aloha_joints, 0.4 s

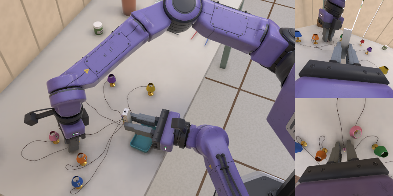R joints -66 145 -128 69 92 80 -7, 648 -285 14, 15 2 -99, 15 -99 0, 20. L joints 51 -4 99 93 -46 65 64, 484 -260 71, 80 -59 -3, -59 -80 11, 19. Torso joints 590. Camera 590 196 774, -20 -58 -79, -94 33 -1
[0.898, -0.075, 1.720, 1.628, -0.803, 1.132, 1.111, 0.20, -1.160, 2.524, -2.241, 1.196, 1.609, 1.398, -0.129, 0.21, 0.590]

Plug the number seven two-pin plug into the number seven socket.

[0.899, -0.075, 1.720, 1.628, -0.803, 1.132, 1.111, 0.00, -1.157, 2.524, -2.240, 1.196, 1.608, 1.403, -0.132, 0.00, 0.589]
